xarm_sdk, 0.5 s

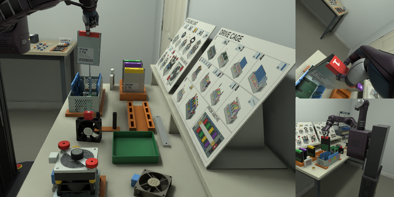R 392 -7 305, 3 1 -100, -1 100 1, 11, tips 13 22 104, 13 54 105, 6 37 53, -9 35 47, -18 36 42. Base. Camera 523 -1162 458, 12 92 -37, 99 -11 6
arm.set_servo_cartesian([392.4, -6.7, 304.7, 179.5, 1.5, -179.6])
arm.set_gripper_position(114)
arm.move_thumb(13.2, 22.3, 104.2)
arm.move_index(12.8, 54.1, 105.2)
arm.move_middle(5.6, 37.4, 53.2)
arm.move_ring(-8.8, 35.4, 46.8)
arm.move_little(-18.5, 35.6, 42.5)
base.move(0.0, 0.0, 0.0)

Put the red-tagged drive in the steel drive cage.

arm.set_servo_cartesian([392.6, -7.9, 270.3, 180.1, 1.7, -179.1])
arm.set_gripper_position(0)
arm.move_thumb(17.0, 57.8, 86.2)
arm.move_index(20.1, 20.2, 85.4)
arm.move_middle(5.6, 37.5, 53.2)
arm.move_ring(-9.0, 35.5, 46.7)
arm.move_little(-18.1, 35.6, 42.3)
base.move(0.0, -0.1, 0.0)
